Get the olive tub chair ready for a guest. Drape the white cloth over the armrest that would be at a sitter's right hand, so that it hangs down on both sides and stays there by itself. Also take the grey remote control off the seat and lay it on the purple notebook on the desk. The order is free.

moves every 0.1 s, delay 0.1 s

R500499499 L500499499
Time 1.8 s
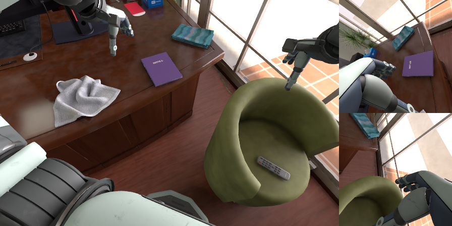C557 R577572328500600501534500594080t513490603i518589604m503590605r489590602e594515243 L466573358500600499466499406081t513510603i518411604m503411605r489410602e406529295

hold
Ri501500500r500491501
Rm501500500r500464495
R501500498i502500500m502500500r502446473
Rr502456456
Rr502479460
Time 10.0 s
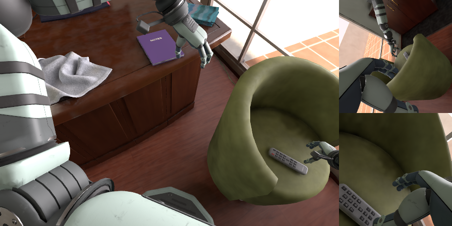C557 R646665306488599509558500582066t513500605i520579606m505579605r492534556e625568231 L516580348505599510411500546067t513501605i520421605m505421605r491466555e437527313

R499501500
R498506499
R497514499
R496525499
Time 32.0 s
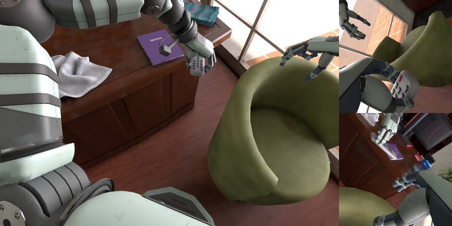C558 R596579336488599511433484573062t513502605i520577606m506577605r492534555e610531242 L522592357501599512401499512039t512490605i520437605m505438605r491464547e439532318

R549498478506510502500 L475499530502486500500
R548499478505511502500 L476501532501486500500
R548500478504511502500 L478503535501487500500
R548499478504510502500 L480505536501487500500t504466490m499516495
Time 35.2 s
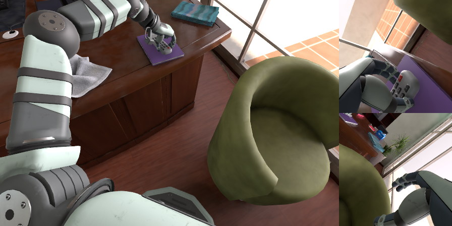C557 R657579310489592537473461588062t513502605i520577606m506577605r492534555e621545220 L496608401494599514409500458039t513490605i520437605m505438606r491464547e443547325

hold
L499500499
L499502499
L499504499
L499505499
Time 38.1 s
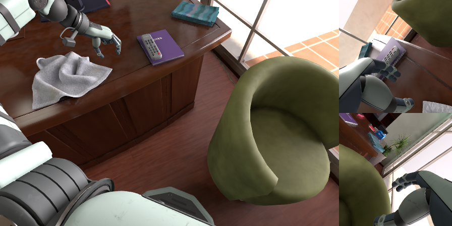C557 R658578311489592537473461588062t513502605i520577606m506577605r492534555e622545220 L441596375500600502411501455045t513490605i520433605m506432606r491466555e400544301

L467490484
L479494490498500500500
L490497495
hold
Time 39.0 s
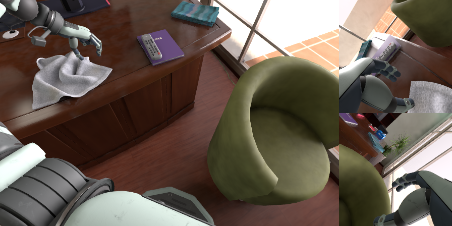C557 R658579311489592537473461588062t513502605i520577606m506577605r492534555e621545221 L431594371500600500411500455045t513490605i520433605m506432606r491466555e397545297

L498530503
L498538504
L499534504501500500500
L499524502
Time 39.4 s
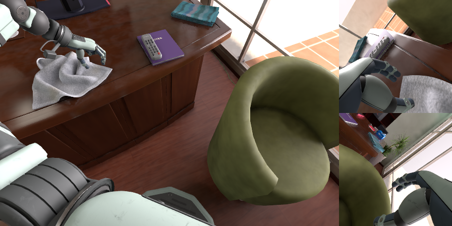C557 R658578311489592537473461588062t513502605i520577606m506577605r492534555e622545220 L431608372500600499411500455045t513490605i520433605m506432606r491466555e395550298

L500511500
L499503499
hold
hold
L500500499
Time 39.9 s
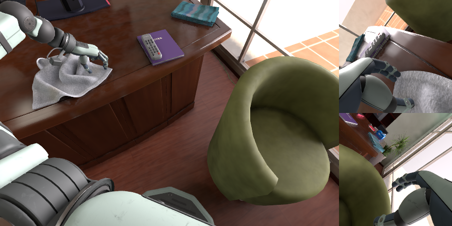C557 R658578311489592537473461588062t513502605i520577606m506577605r492534555e622545220 L430611373500600500411500455045t513490605i520433605m506432606r491466555e395552299

L500502499
L500504499
L500505499
L500505499
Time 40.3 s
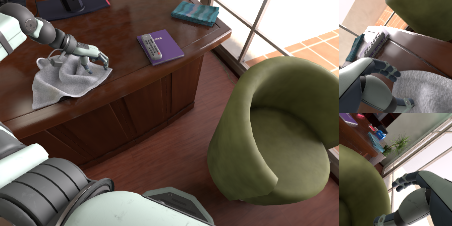C557 R658578311489592537473461588062t513502605i520577606m506577605r492534555e622545220 L431613373500600500411500455045t513490605i520433605m506432606r491466555e395552299

L499506499
L499506499
L500505500
L500505499
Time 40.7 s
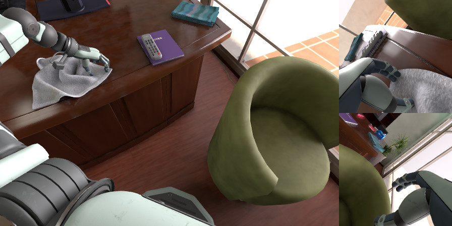C557 R658578311489592537473461588062t513502605i520577606m506577605r492534555e622545221 L431615373500600500411500455044t513490605i520433605m506433605r491466555e395553299

L500500499m500499500
L499499499t500499500
Lt500499500
hold
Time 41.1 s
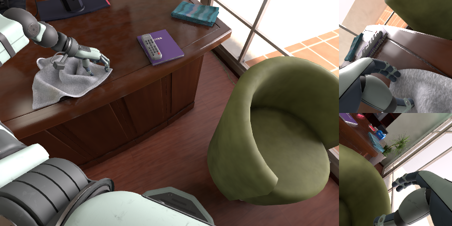C557 R658579311489592537473461588062t513502605i520577606m506577605r492534555e622545221 L431615373500600500411500455044t513489605i520433605m506432605r491466555e395553299

Lm499499500
hold
Lt500499500m499500500
Lt500496500i500504500m500504500
L499501499t500495500i500505500m501505500
L499502499t500495500i500505500
Lt500496500i500505500m500505500
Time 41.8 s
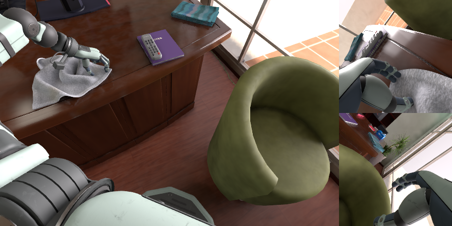C557 R658579311489592537473461588062t513502605i520577606m506577605r492534555e621545221 L431615373500600500411500455038t513486605i520436605m505435605r491466555e395553299

L499502499t500496500i500505500m500505500
L499503499t500496500i500505500m500505500
Lt500496500i500505500m500505500
Lt500495500i500505500m500505500
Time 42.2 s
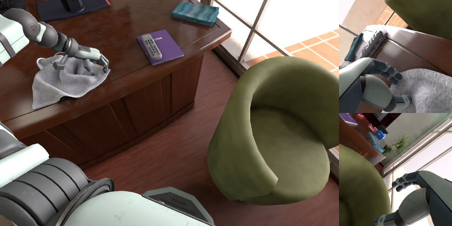C557 R658579311489592537473461588062t513502605i520577606m506577605r492534555e621545221 L431615373500600500411500455029t513482605i520441605m505441605r491466555e394553299

Lt500495500i500505500m500505500
Lt500495500i500505500m500505500
Lt500495500i500505500m500504500
Lt500495500i500505500m500504500
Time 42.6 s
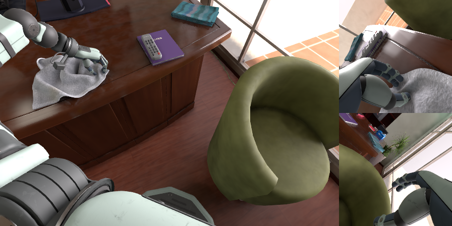C557 R658579311489592537473461588062t513502605i520577606m506577605r492534555e621545221 L431615373500600500411500455018t513478605i520447605m505447605r491466555e394553299

L499503499t500494500i500505500m500504500
Lt500494500i500505500m500504501
Lt500494500i500505500m500504501
Lt500494500i500505500m500505500
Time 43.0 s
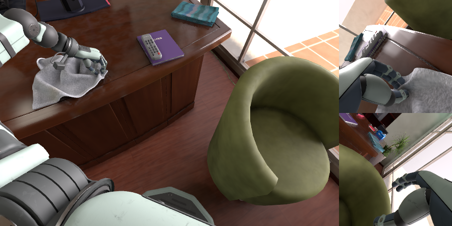C557 R658579311489592537473461588062t513502605i520577606m506577605r492534555e621545221 L431615373500600500411500455007t513472605i520453605m505452605r491466555e395553299

Lt500493500i500505500m500506500
Lt500492499i500506499m500506500
Lt500495499i500506498m500506499
L498503499t500491498i499504499m500503499
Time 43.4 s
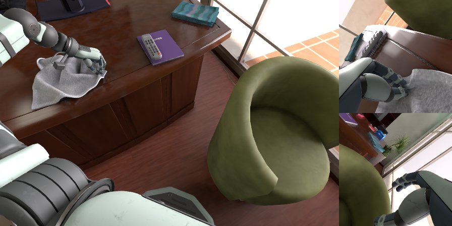C557 R658579311489592537473461588062t513502605i520577606m506577605r492534555e621545221 L431615373500600501411500455002t513470606i521457606m506456607r491466555e395553299

Lt502478492i497509496m499509495r500500499
Lt504467485i495514494m498514492r500500497
Lt505462479i494517491m497517489
Lt505462480i494517492
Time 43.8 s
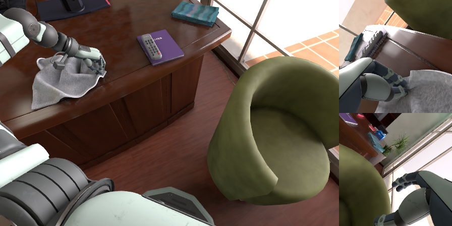C557 R658579311489592537473461588062t513502605i520577606m506577605r492534555e621545221 L431615373500600500411500455000t512469606i520458606m506457606r491466553e395553299

L499502499r500500498
Lr500500498
Lr500500498
Lr500500498
L499500499r500499498
L499496499500500499500r500499498
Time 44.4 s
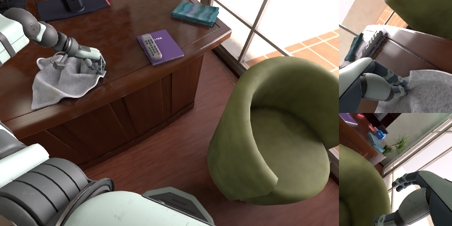C557 R658579311489592537473461588062t513502605i520577606m506577605r492534555e621545221 L431615373500600500411500455000t513469606i521458605m506457606r491466550e395553299

L499492499501500497500r500499498
L499481498503500495500r500499498
L500468497504500492500
L506458495505501490500r500499499
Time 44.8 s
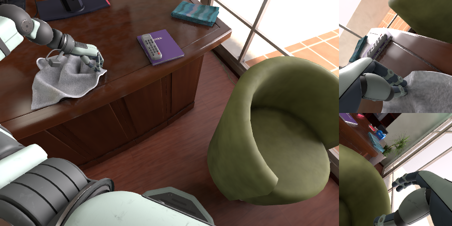C557 R658578311489592537473461588062t513502605i520577606m506577605r492534555e622545220 L431607372507600503411508455000t513468606i521458605m506457606r491464547e393553296

L512455492505502488500
L521457488505504487500
L528461484506505486500e491518492
L532463482506505485500e491522493
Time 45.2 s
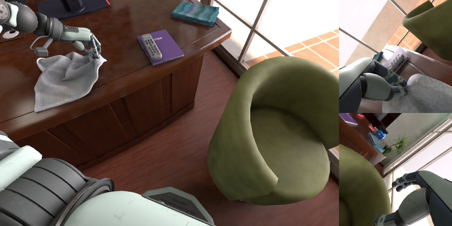C557 R658578311489592537473461588062t513502605i520577606m506577605r492534555e622545221 L440589369525596511412527461000t513468606i521458605m506457606r491464547e389557292

L533465482506505485500e493518493
L535465482506505486500e495513494
L536466481505505487500
L538470480504504489500
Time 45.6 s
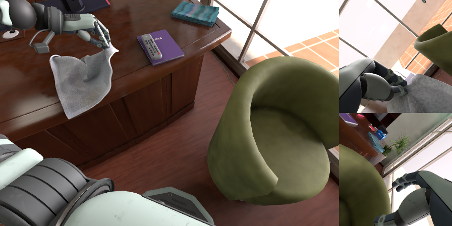C557 R658578311489592537473461588062t513502605i520577606m506577605r492534555e622545221 L455575362545588516417547469000t513468606i521458606m506456606r491464547e387563289

L540474480503503493500
L543479479501502498500
L547483478499501503500
L549486477498501505500
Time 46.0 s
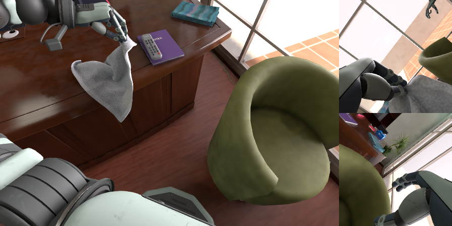C557 R658578311489592537473461588062t513502605i520577606m506577605r492534555e622545221 L473565353548586516418551473000t513468606i521458606m506456606r491464547e388559291

L549488477498500506500
L548488477498500506500
L548488477498500506500
L548488477498500507500
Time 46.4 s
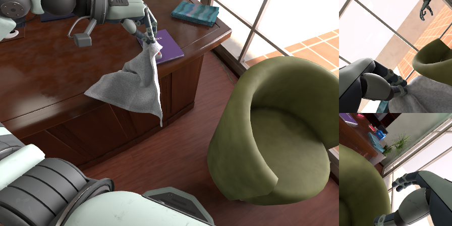C557 R658578311489592537473461588062t513502605i520577606m506577605r492534555e621545221 L494561344540591513414542471000t513468606i521458606m506457606r491464547e396544296

L548488478498500507500
L545488479498500506500
L540490481498500505500e535470510
L530492485499500504500
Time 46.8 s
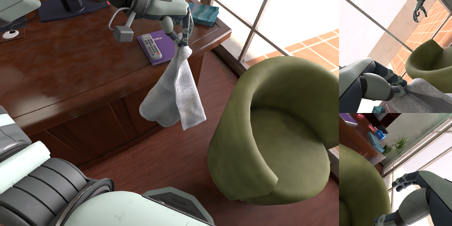C557 R658579311489592537473461588062t513502605i520577606m506577605r492534555e621545221 L512556335530595510410532470000t513468606i521458605m506457606r491464547e410528300

L519495490499500502500
L508497495
hold
hold
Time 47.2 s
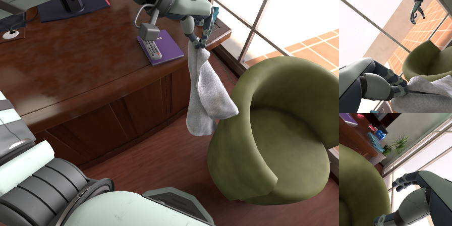C557 R658579311489592537473461588062t513502605i520577606m506577605r492534555e621545221 L518555333528595509409530470000t513468606i521458605m506457606r491464547e415525301

hold
L499499499
hold
hold
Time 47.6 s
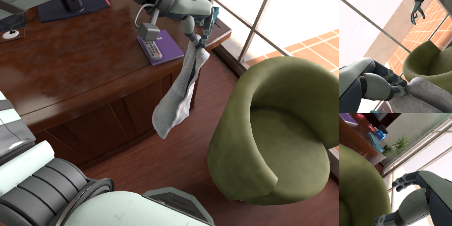C557 R658579311489592537473461588062t513502605i520577606m506577605r492534555e621545221 L518555333529595509409530470000t513468606i521458605m506457606r491464547e415525301

L498499500
hold
hold
hold
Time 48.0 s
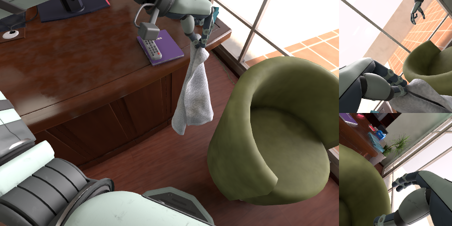C557 R658579311489592537473461588062t513502605i520577606m506577605r492534555e621545221 L518555333529595509409530470000t513468606i521458605m506457606r491464547e415525301

hold
hold
hold
hold
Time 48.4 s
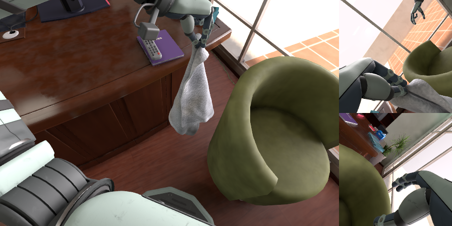C557 R658579311489592537473461588062t513502605i520577606m506577605r492534555e621545221 L518555333529595509409530470000t513468606i521458605m506457606r491464547e415525301

hold
L501503493500503502500
L504507486500506503500
L509514476500509505500
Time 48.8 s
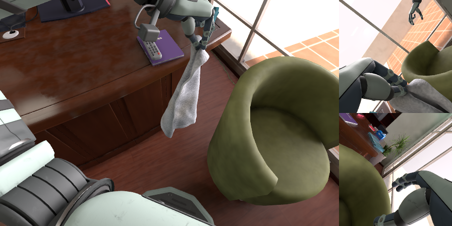C557 R658579311489592537473461588062t513502605i520577606m506577605r492534555e621545221 L519556330527596508408528473000t513468606i521458605m506457606r491464547e416524301

L513521467500513508500
L516525461499516509500
L517526459499517509500
L517526458500517509500
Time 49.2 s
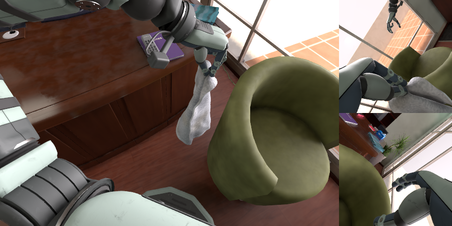C557 R658579311489592537473461588062t513502605i520577606m506577605r492534555e621545221 L525566315516599503402516494000t513468606i521458605m506457606r491464547e423521303

L517526458500516509500
L519525460499515508500
L521524465499513506500
L527520476499508501500t504463480e535502512
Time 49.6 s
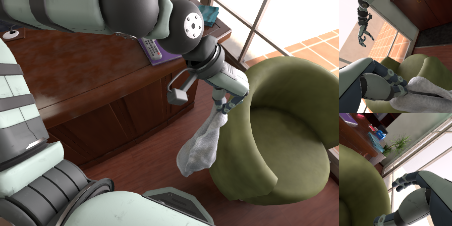C557 R657579311489592537473461588062t513502605i520577606m506577605r492534555e621545221 L533577299505600500401504515000t513468606i521458606m506457605r491464547e437517305

L534516488499503494500
L540514499499498489500
L543512505498495485500
L544511507498493484500
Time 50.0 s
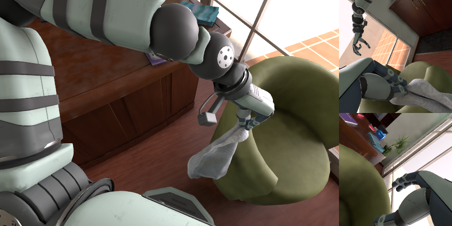C557 R657579311489592537473461588062t513502605i520577606m506577605r492534555e621545221 L550583297517598498403517514000t513468606i521458606m506457606r491464547e450521311

L545511508498493484500
L545511509498493484500
L544511509499493484500
L543511511500493484500
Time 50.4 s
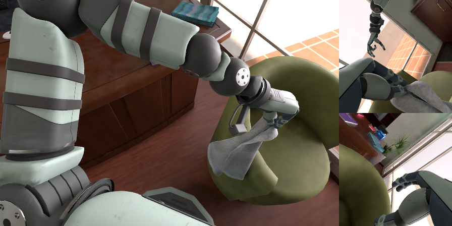C557 R657579311489592537473461588062t513502605i520577606m506577605r492534555e621544220 L570588300539592499408539504000t513468606i521458606m506457606r491464547e463530317

L542512513500492484500e531534512
L540513515501492484500e530537511
L539513515501492485500e531537507
L539512515501492486500e533537502
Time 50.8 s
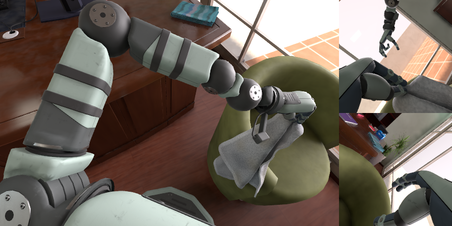C557 R657579311489592537473461588062t513502605i520577606m506577605r492534555e621544220 L588594307558582505419558494000t513467606i521458606m506457606r491464547e476544321

L539514515501492486500
L535518514501494488500
L530523512501496491500
L525529510501497495500
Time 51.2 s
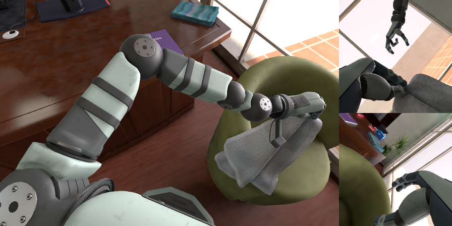C557 R657579311489592537473461588062t513502605i520577606m506577605r492534555e621544220 L604601313569571511430570488000t513467606i521458606m506457606r491464547e488559319

L521533508
L518535507
L514536506500498501500
L508535503499495504500
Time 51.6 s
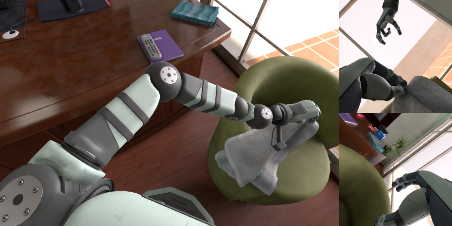C557 R657579311489592537473461588062t513502605i520577606m506577605r492534555e621544220 L613618317569571514430570486000t513467606i521458606m506457606r491464547e497572314

L502533499498492507500e510519490
L496530497497490509500e507514493
L492528496497489511500e506510494
L493521496498491509500
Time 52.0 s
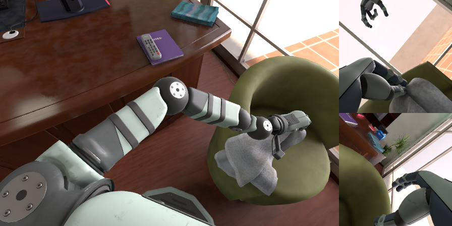C557 R657578311489592537473461588062t513502605i520577606m506577605r492534555e621544220 L612630316558579519425561475000t513467606i521458605m506457606r491464547e500577311

L495513497498494506500
L496506498
L498501499500499501500
hold
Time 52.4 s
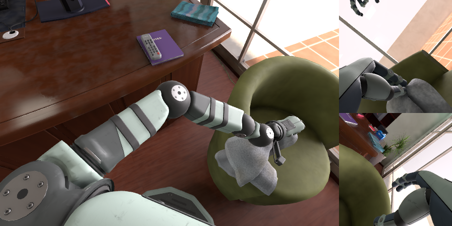C557 R657578311489592537473461588062t513502605i520577606m506577605r492534555e621544220 L610634315552583521423556470000t512467606i521458605m506457606r491464547e501578310

L499498500
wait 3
Lt504471486i496511495m498511493r500501501
Lt501492495i499496500m499498497r500501504
Lt500510499i499486501m499486500r500503506
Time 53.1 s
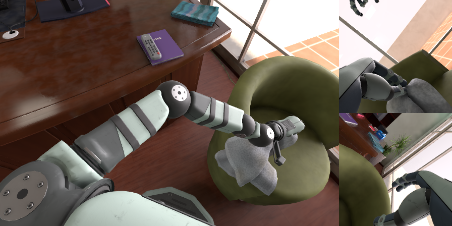C557 R657578311489592537473461588062t513502605i520577606m506577605r492534555e621544220 L610634315552583521423556470000t513467606i522458605m507456606r491464547e501578310

Lt499515499i498483500m499484500r500502506
Lt499517499i499484499m499485500r500500505
Lt500509500i499492499m500493500r500500503
Lt500503500m500499500
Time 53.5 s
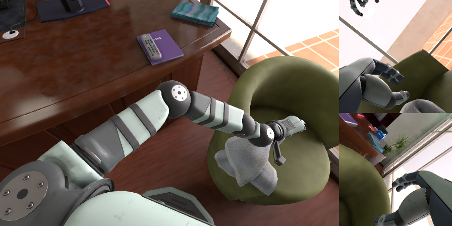C557 R657578311489592537473461588062t513502605i520577606m506577605r492534555e621544220 L610634315552583521423556470028t512481604i521441605m505440605r491466554e501578310

hold
L499494499t500503500i500497500m500497500
L500488500t500507500i500493500m500493500
L500477500t500510500i500490500m500490500
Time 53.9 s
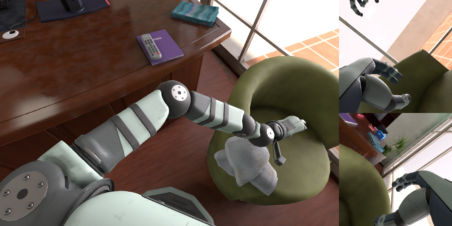C557 R657578311489592537473461588062t513502605i520577606m506577605r492534555e621544220 L610632315552583521423556470035t512484604i520437605m505437605r491466555e501577310

L499467500t500511500i500489500m500489500
L495459498500501500500t500510500i500491500m500491500
L489455495500502500500t500506500e486474510
L479456492500504500500e479475515
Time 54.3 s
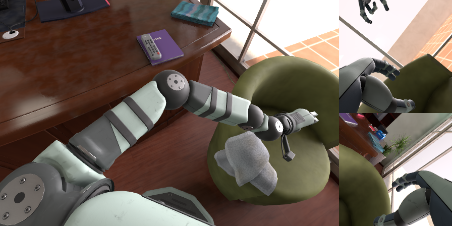C557 R657578311489592537473461588062t513502605i520577606m506577605r492534555e621544220 L609619315552583520423556470057t512495604i520426605m505426605r491466555e497567314

L471460489500506499500
L465463487500508499500
L462464486500508500500
L461466488499508501500
